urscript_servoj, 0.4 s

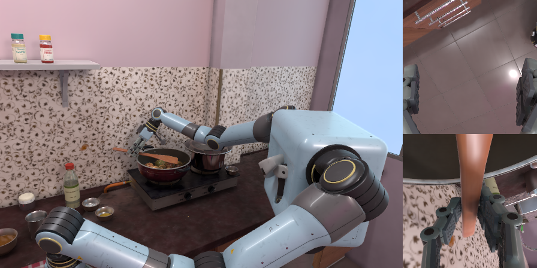R joints 52 37 48 50 -79 -30, 662 -536 227, 54 24 -80, -16 97 18, 19. L joints 48 8 70 22 -112 98, 612 249 202, 10 -25 -96, -99 -8 -8, 104. Torso joints 507. Camera 341 759 782, -1 -95 -32, -100 -1 6
servoj([0.9078, 0.6520, 0.8393, 0.8782, -1.3823, -0.5240]) # right
rq_move(209) # right
servoj([0.8446, 0.1381, 1.2292, 0.3887, -1.9547, 1.7102]) # left
rq_move(0) # left
set_torso([0.507])

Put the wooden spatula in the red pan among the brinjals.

servoj([0.8570, 0.6856, 0.8261, 1.0619, -1.2963, -0.6124]) # right
rq_move(255) # right
servoj([0.8443, 0.1379, 1.2300, 0.3880, -1.9547, 1.7102]) # left
